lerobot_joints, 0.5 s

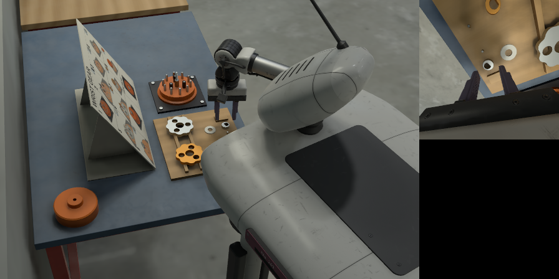R joints 74 99 -81 108 -79 96 -116, 682 -153 51, 0 0 -100, 48 88 0, 40. Torso joints 550. Base. Camera -440 595 1208, 62 -38 -68, -51 -86 2
{"j1.pos": 74.2, "j2.pos": 98.8, "j3.pos": -80.8, "j4.pos": 108.3, "j5.pos": -78.7, "j6.pos": 95.8, "j7.pos": -115.8, "grip.pos": 36, "t1.pos": 550.4, "forward.pos": 0.0, "left.pos": 0.0, "turn_left.pos": 0.0}

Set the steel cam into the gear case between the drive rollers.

{"j1.pos": 74.3, "j2.pos": 96.9, "j3.pos": -83.1, "j4.pos": 109.3, "j5.pos": -81.2, "j6.pos": 94.1, "j7.pos": -116.7, "grip.pos": 36, "t1.pos": 550.4, "forward.pos": 0.0, "left.pos": 0.0, "turn_left.pos": 0.0}
